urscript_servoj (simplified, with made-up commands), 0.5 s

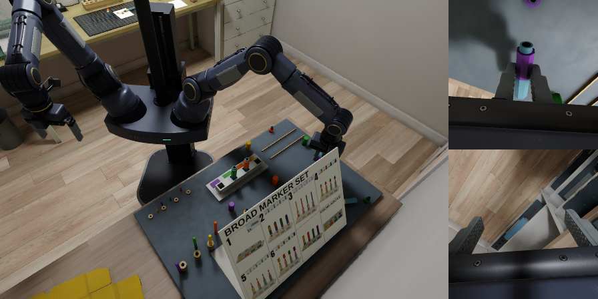R joints -29 8 -16 101 -18 78 18, 390 -200 1077, 0 0 -100, 0 100 0, 110. L joints 51 31 -16 68 -7 64 95, 273 689 913, -9 4 -100, -40 -91 0, 19. Torso joints 495. Base. Camera 905 366 1726, -62 -4 -78, -9 100 2
right: servoj([-0.5067, 0.1327, -0.2710, 1.7549, -0.3128, 1.3559, 0.3189])
right: rq_move(0)
left: servoj([0.8930, 0.5342, -0.2842, 1.1920, -0.1169, 1.1222, 1.6591])
left: rq_move(210)
set_torso([0.495])
set_base([0.000, 0.000, 0.0000])

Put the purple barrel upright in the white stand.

right: servoj([-0.5064, 0.1340, -0.2710, 1.7536, -0.3120, 1.3554, 0.3183])
left: servoj([0.9887, 0.2777, -0.1048, 1.5489, -0.0332, 1.0869, 0.9350])
left: rq_move(216)
set_base([0.000, 0.000, -0.0003])
